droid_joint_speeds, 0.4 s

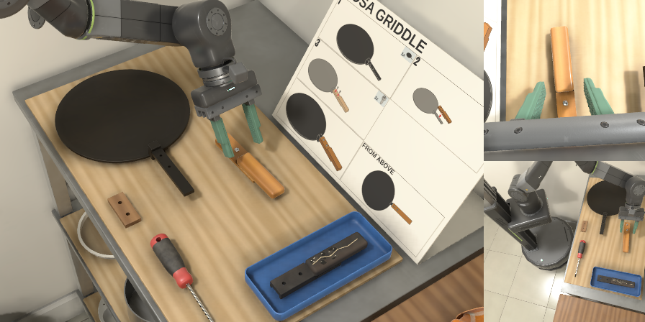R joints 24 55 64 -34 66 106, 570 -409 60, -21 -47 -86, -91 41 0, 52. Torso joints 418. Camera -215 -880 996, 58 35 -73, 52 -86 0

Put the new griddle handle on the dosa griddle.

[0.06, 0.06, 0.01, -0.03, -0.08, -0.01, 0.53, 0.000]
